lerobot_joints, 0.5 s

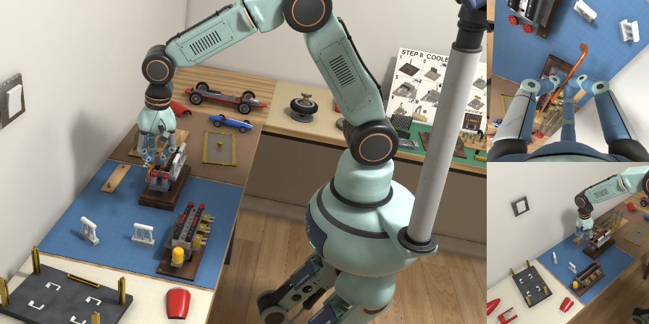R joints 11 23 95 2 53 10, 494 -97 185, 1 -1 -100, 93 -37 1, 4, tips 0 -13 147, 7 5 146, -7 5 146. Torso joints 270. Base. Camera 589 962 851, -25 -81 -52, -97 21 14
{"j1.pos": 10.8, "j2.pos": 23.4, "j3.pos": 95.4, "j4.pos": 1.6, "j5.pos": 52.6, "j6.pos": 10.1, "grip.pos": 3, "thumb_x.pos": 0.0, "thumb_y.pos": -13.4, "thumb_z.pos": 146.9, "index_x.pos": 6.5, "index_y.pos": 5.4, "index_z.pos": 145.5, "middle_x.pos": -6.8, "middle_y.pos": 5.5, "middle_z.pos": 145.5, "t1.pos": 270.3, "forward.pos": 0.0, "left.pos": 0.0, "turn_left.pos": 0.0}

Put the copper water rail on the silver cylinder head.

{"j1.pos": -1.1, "j2.pos": 14.2, "j3.pos": 109.1, "j4.pos": -0.3, "j5.pos": 48.3, "j6.pos": 23.0, "grip.pos": 0, "thumb_x.pos": 0.0, "thumb_y.pos": -6.5, "thumb_z.pos": 143.8, "index_x.pos": 2.2, "index_y.pos": 0.9, "index_z.pos": 142.6, "middle_x.pos": -3.6, "middle_y.pos": 2.0, "middle_z.pos": 143.4, "t1.pos": 270.3, "forward.pos": -0.2, "left.pos": 0.0, "turn_left.pos": 0.0}
